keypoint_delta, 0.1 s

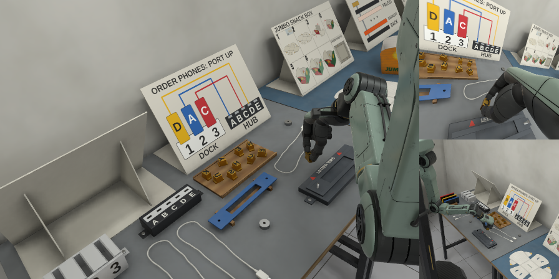R 205 586 746, -19 98 -9, -16 5 98, 7, tips 19 38 148, 21 74 150, 8 54 76, -13 51 67. Base. Camera 660, -8 56 83, 99 14 0

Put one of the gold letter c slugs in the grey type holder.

R537499513511500495505500479t501510497i502491498m500499501r500499500 B500500500
